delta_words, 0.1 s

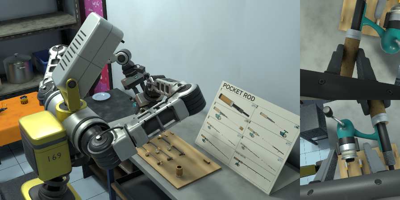R -58 763 1436, -32 80 51, 84 -1 54, 50. L -50 762 1538, 41 89 -19, -81 26 -52, 25. Base. Camera 936, -1 45 89, 100 3 0

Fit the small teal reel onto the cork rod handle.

R right 3 up 3 near 5 tipaway 0 L up 1 tipaway 0 close 24
